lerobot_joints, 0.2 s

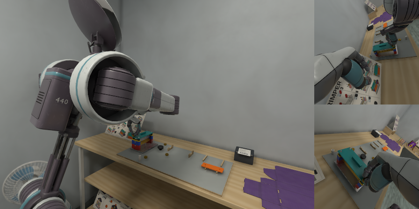R joints 96 -11 -98 90 -119 116 -23, 527 280 145, 3 6 -100, 55 -83 -3, 2, tips 18 50 149, 33 69 152, 9 76 154. L joints 91 91 -75 98 118 -62 -50, 575 564 284, 0 0 -100, -64 77 0, 20, tips 21 -38 153, 30 -79 155, 6 -78 154. Torso joints 512. Camera -242 -659 550, 73 67 -14, 68 -73 4
{"right_j1.pos": 96.0, "right_j2.pos": -11.1, "right_j3.pos": -97.7, "right_j4.pos": 89.6, "right_j5.pos": -118.6, "right_j6.pos": 116.3, "right_j7.pos": -23.3, "right_grip.pos": 1, "right_thumb_x.pos": 17.8, "right_thumb_y.pos": 50.3, "right_thumb_z.pos": 149.0, "right_index_x.pos": 33.3, "right_index_y.pos": 69.1, "right_index_z.pos": 152.2, "right_middle_x.pos": 9.1, "right_middle_y.pos": 75.8, "right_middle_z.pos": 154.0, "left_j1.pos": 91.0, "left_j2.pos": 90.8, "left_j3.pos": -74.6, "left_j4.pos": 98.4, "left_j5.pos": 117.6, "left_j6.pos": -62.0, "left_j7.pos": -50.3, "left_grip.pos": 17, "left_thumb_x.pos": 21.4, "left_thumb_y.pos": -37.9, "left_thumb_z.pos": 152.8, "left_index_x.pos": 30.1, "left_index_y.pos": -78.9, "left_index_z.pos": 154.9, "left_middle_x.pos": 5.9, "left_middle_y.pos": -78.4, "left_middle_z.pos": 154.3, "t1.pos": 511.9}

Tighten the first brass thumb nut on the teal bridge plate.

{"right_j1.pos": 95.9, "right_j2.pos": -11.3, "right_j3.pos": -97.7, "right_j4.pos": 89.5, "right_j5.pos": -118.4, "right_j6.pos": 116.3, "right_j7.pos": -23.2, "right_grip.pos": 0, "right_thumb_x.pos": 24.9, "right_thumb_y.pos": 64.3, "right_thumb_z.pos": 143.6, "right_index_x.pos": 31.4, "right_index_y.pos": 62.6, "right_index_z.pos": 149.8, "right_middle_x.pos": 8.4, "right_middle_y.pos": 62.9, "right_middle_z.pos": 148.4, "left_j1.pos": 91.0, "left_j2.pos": 90.9, "left_j3.pos": -74.5, "left_j4.pos": 98.4, "left_j5.pos": 117.7, "left_j6.pos": -62.0, "left_j7.pos": -50.4, "left_grip.pos": 17, "left_thumb_x.pos": 21.5, "left_thumb_y.pos": -38.2, "left_thumb_z.pos": 152.8, "left_index_x.pos": 30.1, "left_index_y.pos": -78.9, "left_index_z.pos": 154.9, "left_middle_x.pos": 5.9, "left_middle_y.pos": -78.5, "left_middle_z.pos": 154.2, "t1.pos": 511.8}
